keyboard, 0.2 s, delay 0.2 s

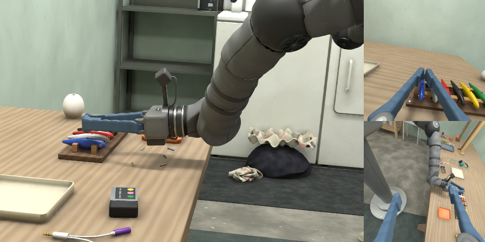R 184 54 1340, -11 61 -78, -93 -34 -14, 124. L -167 291 1156, -99 10 12, 12 0 99, 2. Camera 362, 1 23 97, 100 -6 0

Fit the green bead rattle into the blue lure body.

L> f1 x2
